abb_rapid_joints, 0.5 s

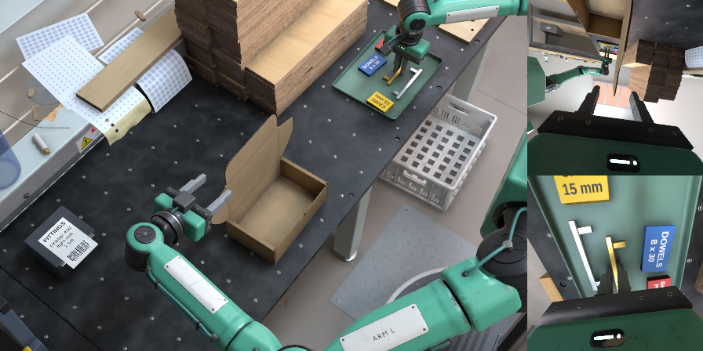R joints 34 64 -48 108 66 -85 -47, 496 -393 876, 1 1 -100, 99 -12 1, 9. L joints 63 51 -59 70 145 -84 94, 648 289 1103, -11 -96 -26, 99 -11 0, 56. Torso joints 701. Base. Camera 168 876 2308, 28 -46 -84, -87 -50 -2
T_ROB_R: MoveAbsJ [33.8,63.9,-48.2,107.7,66.3,-85.4,-47.0], vmax, fine, tool0;
T_ROB_R: g_MoveTo 9.0;
T_ROB_L: MoveAbsJ [62.9,51.2,-59.5,69.7,145.5,-83.8,94.5], vmax, fine, tool0;
T_ROB_L: g_MoveTo 56.2;
Set_torso [701.4];
Set_base [0.0,0.0,0.0];

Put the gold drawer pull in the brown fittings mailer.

T_ROB_R: MoveAbsJ [36.5,65.5,-46.2,110.6,69.5,-89.4,-46.1], vmax, fine, tool0;
T_ROB_R: g_MoveTo 0.0;
Set_base [0.2,-0.1,0.0];
